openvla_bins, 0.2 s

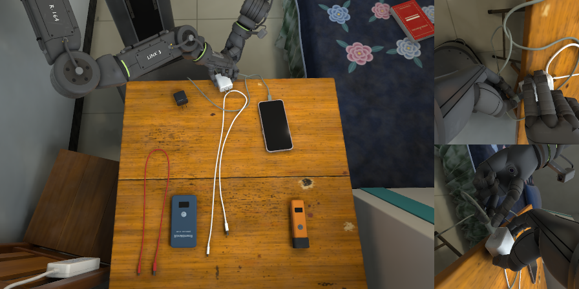R 22 -199 1005, 16 70 70, 93 -34 12, 35, tips 11 13 104, 19 61 105, 4 61 105, -9 36 47, -19 35 42. L 8 -243 1023, -72 69 -12, -16 -32 -93, 1, tips 15 -31 104, 19 -46 105, 4 -43 104, -8 -36 47, -18 -35 42. Base. Camera 1551, 0 -34 -94

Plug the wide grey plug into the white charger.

128 128 128 128 128 128 65 128 128 128 128 128 128 128 128 128 128 128 128 128 128 128 129 130 127 128 128 128 0 128 128 128 128 128 128 128 128 128 128 128 128 128 128 128 128 128 128
